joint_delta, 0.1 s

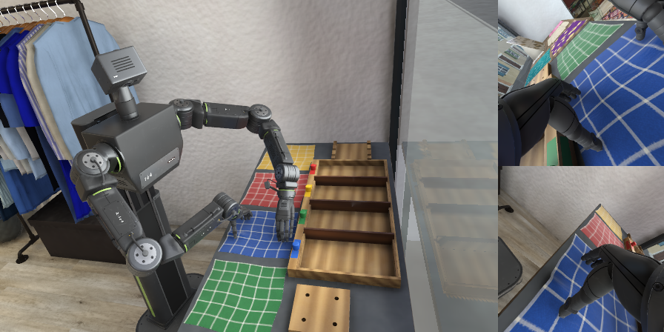R joints 45 19 -78 102 67 -60 -33, 341 90 20, 0 2 -100, -26 97 2, 81, tips 13 -11 103, 18 89 104, 3 90 105, -11 90 102, -24 88 86. L joints 68 46 -97 90 102 -37 -45, 501 132 18, 0 -2 -100, -26 97 -2, 81, tips 12 10 103, 18 -89 104, 3 -89 105, -10 -90 102, -23 -87 86. Torso joints 740. Base. Camera 991 -697 844, -50 71 -49, 85 50 -15

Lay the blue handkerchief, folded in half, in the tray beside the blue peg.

R496499498493499505494500t500501500i500499500m500500500r500500500l500500500 L493496501493501504494500t500500500i500500500m500500500r500500500l500499499 B500500500
